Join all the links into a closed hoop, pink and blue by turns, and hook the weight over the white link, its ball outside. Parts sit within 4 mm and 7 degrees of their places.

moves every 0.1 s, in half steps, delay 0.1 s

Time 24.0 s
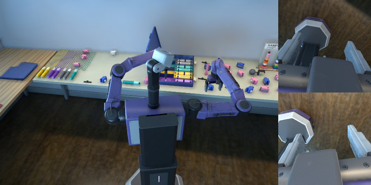C541 R621775572500600500600500510094e642747495 L522761594500600500600500509094e453710547

hold
R500494500 L500494500
R500480500e500482500 L500480500e500482500
R500464500e500464500 L500464500e500464500
R500452500e499450498 L500452500e498450501
R499454498e499452498 L497456499e498452501
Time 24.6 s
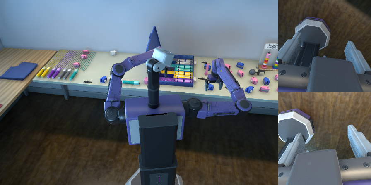C541 R621771572500600500600500510094e642743495 L523757594500600500600500509094e453705547

R499468498e499466498 L497468499e498466501
hold
hold
hold
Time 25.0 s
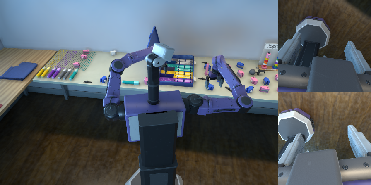C541 R621767571500600500600500510094e642739495 L522752594500600500600500509094e453701547

hold
L500500500
L500500500503498501500
L499502503505496502500
L499506507508492503500
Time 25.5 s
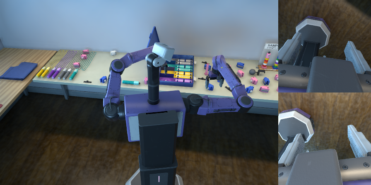C541 R621766572500600500600500510094e642739495 L522752594499600501600500510094e453701547

L496508510513486506500
L495510515520480507500
L494510517526476507500
L494512522531474507500
